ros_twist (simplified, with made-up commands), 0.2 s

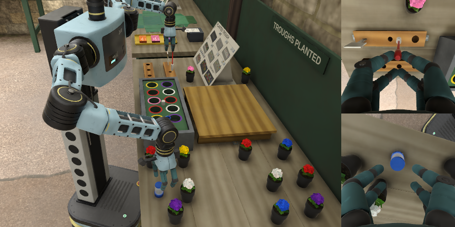R 424 -328 75, 0 0 -100, -63 78 0, 48, tips 19 -33 131, 19 32 131, -19 32 131, -19 -32 131. L 196 515 194, 0 1 -100, 40 -92 0, 8, tips 18 11 131, 19 -12 131, -19 -6 130, -19 6 130. Base. Camera 620 -992 862, -21 78 -59, 96 28 2

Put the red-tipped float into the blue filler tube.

right_twist: {linear: {x: 0.000, y: 0.000, z: 0.000}, angular: {x: 0.00, y: 0.00, z: 0.00}}
right_gripper: {position: 0.049}
right_thumb: {thumb_x: 0.000, thumb_y: 0.000, thumb_z: 0.000}
right_index: {index_x: 0.000, index_y: 0.000, index_z: 0.000}
right_middle: {middle_x: 0.000, middle_y: 0.000, middle_z: 0.000}
right_ring: {ring_x: 0.000, ring_y: 0.000, ring_z: 0.000}
left_twist: {linear: {x: 0.134, y: -0.186, z: 0.060}, angular: {x: 0.00, y: 0.00, z: 0.00}}
left_gripper: {position: 0.000}
left_thumb: {thumb_x: 0.000, thumb_y: 0.000, thumb_z: 0.000}
left_index: {index_x: 0.000, index_y: 0.000, index_z: 0.000}
left_middle: {middle_x: 0.000, middle_y: 0.000, middle_z: 0.000}
left_ring: {ring_x: 0.000, ring_y: 0.000, ring_z: 0.000}
cmd_vel: {linear: {x: 0.000, y: 0.000}, angular: {z: 0.00}}
